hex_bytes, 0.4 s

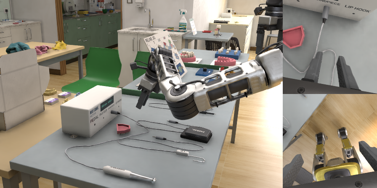R 472 193 1099, 0 100 0, 83 0 55, 110. L 5 411 1095, -35 93 14, 39 0 92, 29. Camera 494, 0 32 95, 100 -1 0

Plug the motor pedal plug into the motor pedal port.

8008008008008008000003A09986CB7CF7FA87BBBA
